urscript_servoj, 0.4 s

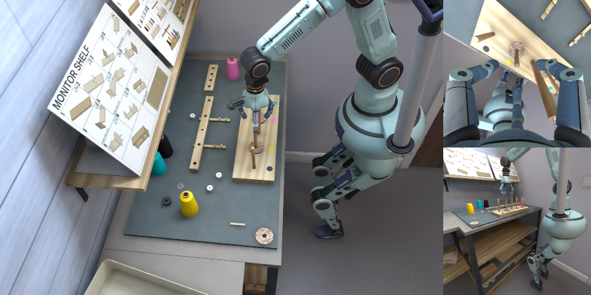R joints -24 12 105 -3 56 115, 406 179 1060, 0 1 -100, 0 -100 -1, 70, tips 0 -43 147, 38 21 146, -37 21 147. Torso joints 283. Base. Camera 400 1064 2053, 9 -61 -79, -100 -6 -8
servoj([-0.4153, 0.2103, 1.8289, -0.0549, 0.9846, 2.0103])
rq_move(129)
set_thumb([0.000, -0.043, 0.147])
set_index([0.038, 0.021, 0.146])
set_middle([-0.037, 0.021, 0.147])
set_torso([0.283])
set_base([0.000, 0.000, 0.0000])

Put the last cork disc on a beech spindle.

servoj([-0.4160, 0.2126, 1.8272, -0.0554, 0.9846, 2.0115])
set_thumb([0.000, -0.044, 0.146])
set_index([0.038, 0.022, 0.146])
set_middle([-0.037, 0.022, 0.147])
set_base([0.001, 0.012, 0.0000])
